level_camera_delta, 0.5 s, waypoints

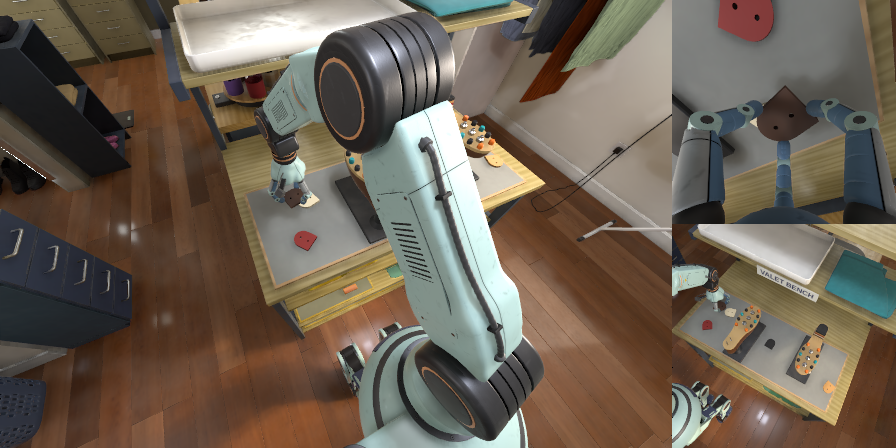R -128 574 472, 0 100 1, -81 -1 58, 58, tips 0 -36 147, 32 19 146, -33 19 146. Base. Camera 661, 0 84 54, 100 0 0

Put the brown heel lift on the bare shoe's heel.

R611410468500583500485t500505499i492496498m508496498 B500500500
